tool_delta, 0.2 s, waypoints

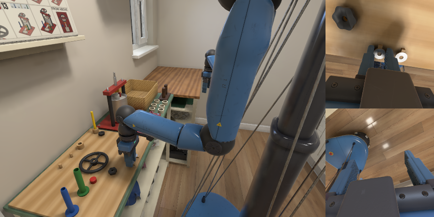R 309 415 1089, 0 100 0, 53 0 85, 94. L -131 527 522, 0 100 -1, 23 1 97, 23. Base. Camera 557, 0 47 88, 100 -1 0

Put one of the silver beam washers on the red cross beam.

L500500500500500500477 B500500500
